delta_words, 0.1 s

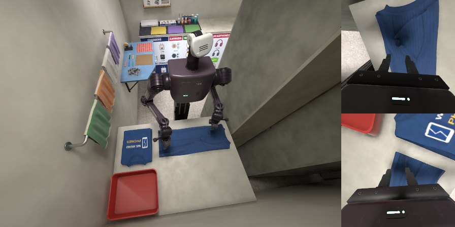R -77 1036 311, -16 96 -22, -52 11 85, 40. L 370 1045 496, 10 99 5, -16 7 -98, 41. Base. Camera 1212, -1 85 52, 100 2 0

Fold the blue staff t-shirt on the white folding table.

R right 6 down 10 near 6 tipaway 1 ccw 5 L left 6 down 8 near 8 cw 3 B500500500
